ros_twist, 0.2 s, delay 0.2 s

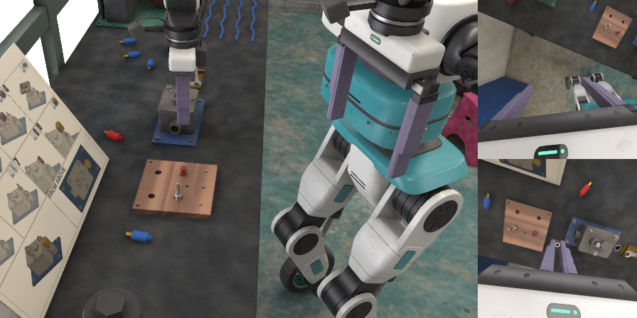R 478 -100 107, 0 1 -100, -38 -93 -1, 12. L 370 310 305, 0 0 -100, 0 -100 0, 128. Base. Camera 802 740 727, -37 -68 -63, -90 44 6

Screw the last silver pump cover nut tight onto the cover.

right_twist: {linear: {x: 0.013, y: -0.160, z: 0.034}, angular: {x: -0.01, y: 0.00, z: 1.66}}
right_gripper: {position: 0.000}
left_twist: {linear: {x: 0.000, y: 0.000, z: 0.000}, angular: {x: 0.00, y: 0.00, z: 0.00}}
left_gripper: {position: 0.128}
cmd_vel: {linear: {x: 0.000, y: 0.000}, angular: {z: 0.00}}
